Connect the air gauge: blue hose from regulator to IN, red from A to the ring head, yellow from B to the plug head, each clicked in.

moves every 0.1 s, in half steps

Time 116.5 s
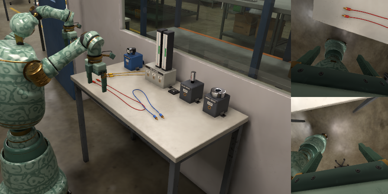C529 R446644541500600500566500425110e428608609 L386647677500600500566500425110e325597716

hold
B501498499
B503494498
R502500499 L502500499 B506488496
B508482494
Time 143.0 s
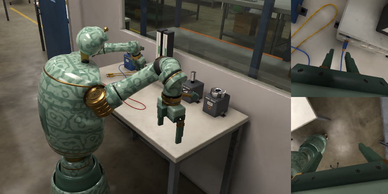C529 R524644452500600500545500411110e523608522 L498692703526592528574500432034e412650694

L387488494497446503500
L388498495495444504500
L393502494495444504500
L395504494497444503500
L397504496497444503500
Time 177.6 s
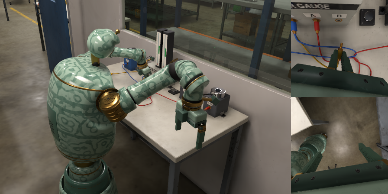C529 R540644444500600500546500411110e538608514 L514698667530594515545500411012e429650683

L543518506505462493500
L534518514503478497500
L525516516500492500500
L513508510
hold
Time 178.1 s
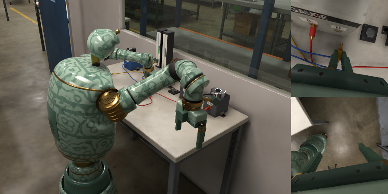C529 R540644444500600500546500411110e538608514 L523703670529593522561500421012e438652681

L498498501
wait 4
L497498500
hold
L498500501
hold
hold
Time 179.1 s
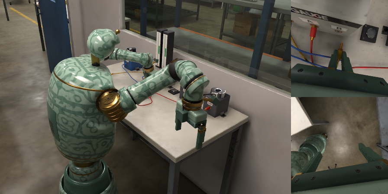C529 R540644444500600500546500411110e538608514 L523703671529593522561500421012e438652681

L499498508500498500500
L498496517
L497496518
L498498517
L501498514500498500500
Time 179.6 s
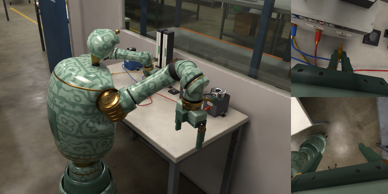C529 R540644444500600500546500411110e538608514 L522702675529593522562500421012e437652681

L507498512
L517498515
L525500521502500499500
L523500520
L520498515
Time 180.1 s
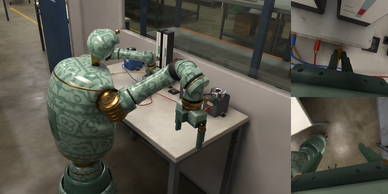C529 R540644444500600500546500411110e538608514 L527702679529593522562500422012e440653680

L518498516
L519498518
L521500519
L518500516
L512500511
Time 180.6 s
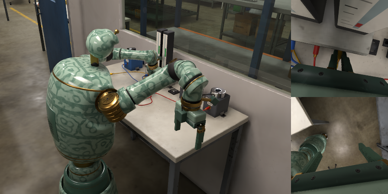C529 R539644444500600500546500411110e538608514 L529702680528594521562500421012e443653679

L505500506
L498500501
L495500497
L495498497
hold
hold
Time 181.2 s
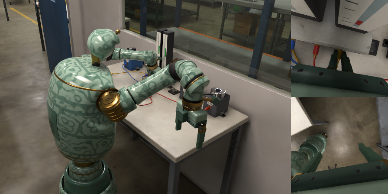C529 R540644444500600500546500411110e538608514 L529702680529593523562500422012e441653680

L497498497500500500522
L499498498
L500496500
L499494498
L492480496
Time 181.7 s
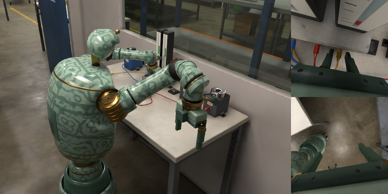C529 R540644444500600500546500411110e538608514 L529701680529593523562500422034e441653680

L482462494498504501500
L468454498497520503500
L455458508497538505500
L448470519496548511500
L445484524494552515500
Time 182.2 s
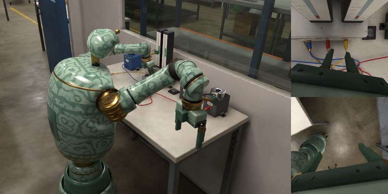C529 R540644444500600500546500411110e538608514 L518691682529595511536500407034e432649683

L446492525494552518500
L447498527495552517500
L450500530498552514500
L451500529500552510500
L453500528499554506500
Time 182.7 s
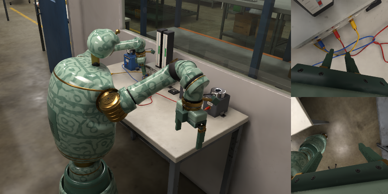C529 R540644444500600500546500411110e538608514 L504691690519598497486500401034e423649684

L454502529500554503500
L456500528500554500500
L456500528500554500500
L457500527500554500500
L457500527500552500500
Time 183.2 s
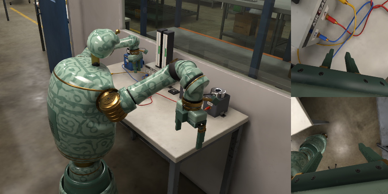C529 R540644444500600500546500411110e538608514 L492691698515598488438499422034e416650685

L457500527501552502500
L456500525501554502500
L456502525500554500500
L457500527500554500500
L457500527500554500500e493494501
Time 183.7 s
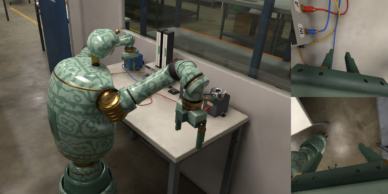C529 R540644444500600500546500411110e538608514 L481692704508598483409500458034e412651685

L457500527500554500500
L456500528500554500500
L456500528500554500500
L456500528501552502500
L455500531501552502500
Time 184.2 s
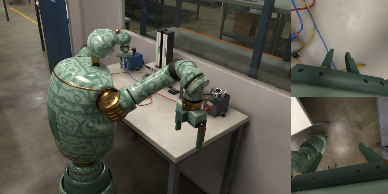C529 R540644444500600500546500411110e538608514 L469692712498598481400500509034e410651684

L455500531500554500500
L454500529500554500500
L453500530498554501500
L453500530495554504500
L451500532492552506500
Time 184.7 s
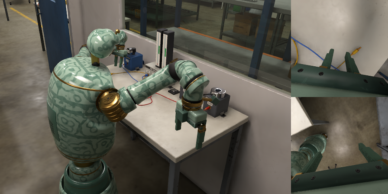C529 R540644444500600500546500411110e538608514 L455692722486598483422500562034e408651684

L448502531490550510500e513490503
L448506531490550513500e514488502
L447510533491550515500e514494502
L451522532493550513500e504500499
L460534527495544509500e496508498
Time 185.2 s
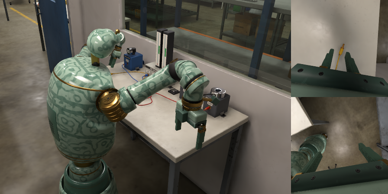C529 R540644444500600500546500411110e538608514 L441697731467593485459500591034e411650685

L475536517498530504500
L491532508501516502500
L498518501
hold
hold
hold
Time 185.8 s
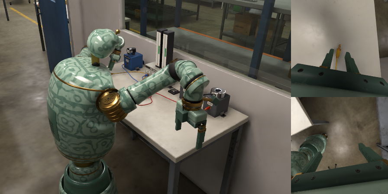C529 R540644444500600500546500411110e538608514 L439702732465593489469500595034e410652684

L500520500
L502540499
L503544500
L503538500
L502526499
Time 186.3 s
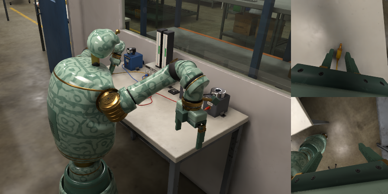C529 R540644444500600500546500411110e538608514 L440711732464593489469500595034e412656684

L499516498
hold
hold
hold
L499502498500500500466
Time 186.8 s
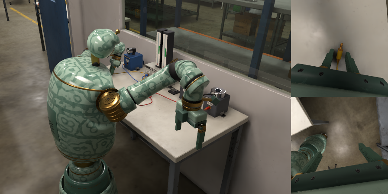C529 R540644444500600500546500411110e538608514 L440713732465593489469500595032e412657684

hold
L498502501
hold
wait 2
L500478500
L502452496500496500500
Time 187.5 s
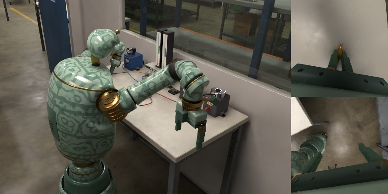C529 R540644444500600500546500411110e538608514 L440711732464593489469500595013e411656684

L515430477500476497500
L537422457502458493500
L555442440507450489500
L567472430507448487500
L570490428509446485500
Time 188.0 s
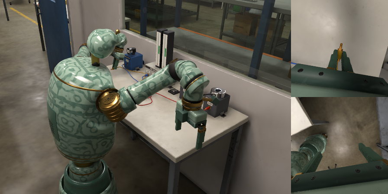C529 R540644444500600500546500411110e538608514 L451696720477596483437499578013e407649684

L569496429510446487500
L566500429508446491500
L566500429505444493500
L566500429502444496500
L563500431500444500500
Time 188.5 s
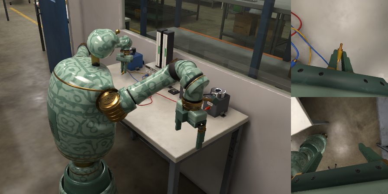C529 R540644444500600500546500411110e538608514 L469696701493598483407500536013e406649684

L563500434499442498500
L563500434499444498500e521492501
L559500437499444498500
L559498437499444498500
L558500438500444500500
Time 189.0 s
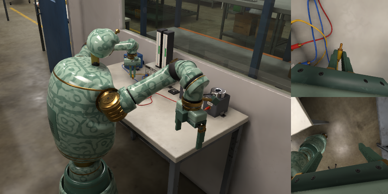C529 R540644444500600500546500411110e538608514 L486696683503598481402500482013e413648685

L559500440500444500500
L558498441499446498500
L556498439499446498500
L556500439500444500500
L556498439500444500500
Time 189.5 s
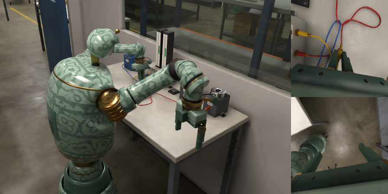C529 R540644444500600500546500411110e538608514 L503696666512598486425500434013e425647684

L556498439499444498500
L556498439499444498500
L556500439500444500500
L558500438502444499500
L559498437500446497500e574476471
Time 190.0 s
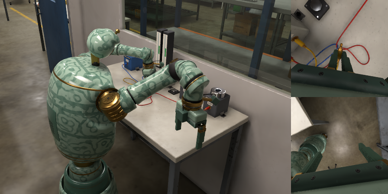C529 R540644444500600500546500411110e538608514 L519696649518598495470500405013e442644679

L559498437499446498500
L561498435499444493500
L563498434500446487500
L565498434502448483500
L569500436503448482500
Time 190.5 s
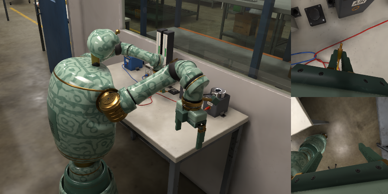C529 R540644444500600500546500411110e538608514 L537696631526596506522500402013e463638667

L575504440506448482500
L577508448506452485500
L570514472504460489500
L556520496503472495500
L538520513500486497500
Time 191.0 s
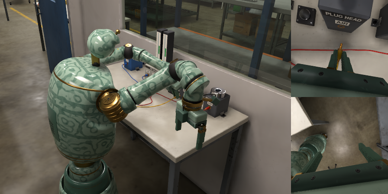C529 R540644444500600500546500411110e538608514 L556700621530593522559500419013e480638648

L524516517500494497500
L512508511
hold
L498500501
hold
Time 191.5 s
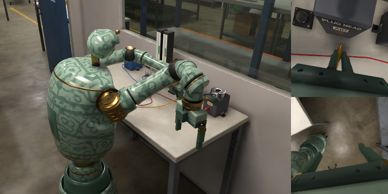C529 R540644444500600500546500411110e538608514 L560702623530592523561500421013e481640646

hold
hold
L500496510
L501496520
L504496520
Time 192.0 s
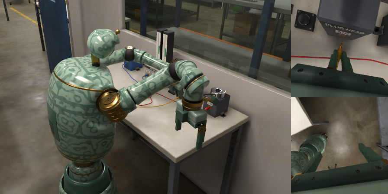C529 R540644444500600500546500411110e538608514 L560702626530593523561500421013e481641647

L508498517
L518498519501500502500
L525498521
L523498520
L520498515
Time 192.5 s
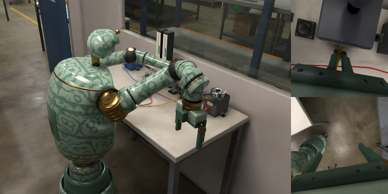C529 R540644444500600500546500411110e538608514 L565702631529593523561501421013e482642645

L518498516
L521498516
L522498518
L519498518
L510498510
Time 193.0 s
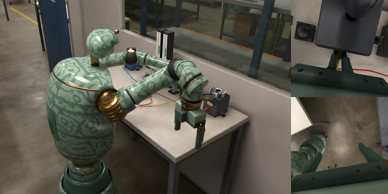C529 R539644444500600500546500411110e538608514 L567702632527594522561501421013e484644642

L505498506
L498498501
L493498498
L493498495
hold
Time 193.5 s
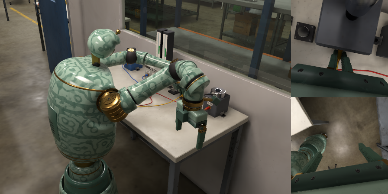C529 R540644445500600500546500411110e538608514 L567702632530593523561500421013e483643644

hold
L496498498498500501521
L499498498
L500496500
L499494498
L493482495
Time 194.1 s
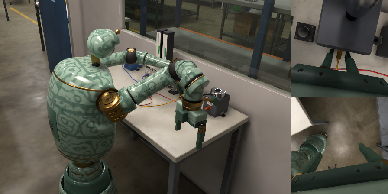C529 R540644444500600500546500411110e538608514 L567701632529593523561500421034e483643644

L485466491
L474446480
L462432472e483444517
L449428462
L441432455
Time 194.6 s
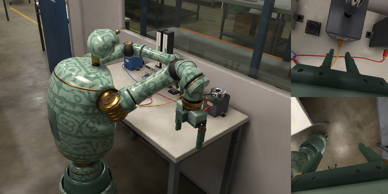C529 R540644444500600500546500411110e538608514 L558686626530593523561500421034e479631648

L440442454
L445452457
L456464468
L471476480
L484488490
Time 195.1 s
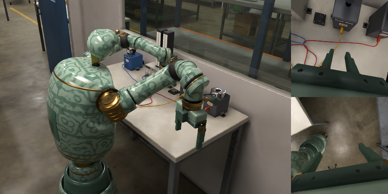C529 R540644444500600500546500411110e538608514 L546675616530593523561500421034e474620650

hold
hold
hold
hold
hold
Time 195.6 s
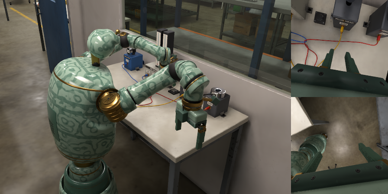C529 R540644444500600500546500411110e538608514 L545674615529593523561500421034e474620650

hold
hold
hold
hold
hold
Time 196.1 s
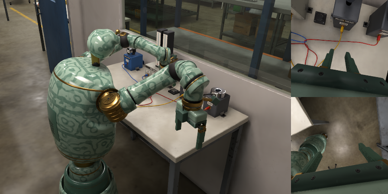C529 R540644444500600500546500411110e538608514 L545674615529593523561500421034e474620650

done
